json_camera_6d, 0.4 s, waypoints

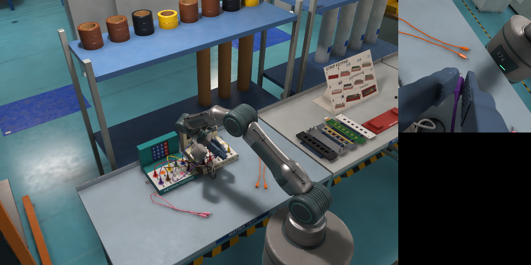R 121 115 1754, 76 63 16, -21 46 -86, 10. Base. Camera 1347, -3 -78 -63
{"arm": {"position": [0.121, 0.115, 1.754], "rotation": [0.618, -0.618, -0.485, -0.212, 0.464, -0.860], "gripper": 0.010}, "base": [0.000, 0.000, 0.000]}

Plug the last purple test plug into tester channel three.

{"arm": {"position": [0.120, 0.063, 1.738], "rotation": [0.744, -0.236, -0.625, -0.508, 0.408, -0.759], "gripper": 0.000}, "base": [0.000, 0.000, 0.000]}
